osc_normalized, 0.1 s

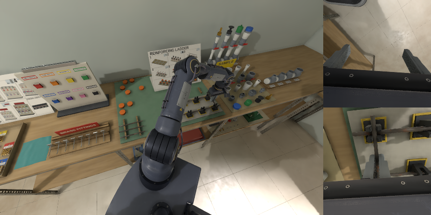R -110 -730 59, 0 0 -100, 75 66 0, 7. L 315 362 264, 0 0 -100, 0 100 0, 110. Base. Head -66 54. Camera 0 -68 745, 24 -53 -81, -91 -41 0

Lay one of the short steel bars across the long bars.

[0.000, 0.000, 0.000, 0.000, 0.000, 0.000, 1.00, 0.000, 0.000, 0.000, 0.000, 0.000, 0.000, -1.00, 0.000, 0.000, 0.000, 0.000, 0.000]
